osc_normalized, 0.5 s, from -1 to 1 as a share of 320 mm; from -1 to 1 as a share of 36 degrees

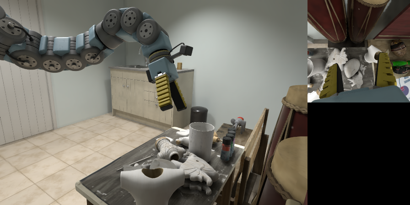R 739 109 1004, 42 -29 -86, -9 -96 27, 92. Base. Camera 854 -352 1150, -35 90 -26, 93 36 2

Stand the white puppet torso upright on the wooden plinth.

[-0.055, -0.215, -0.032, 0.185, 0.132, 0.405, -1.00, 0.000, 0.000, 0.000]
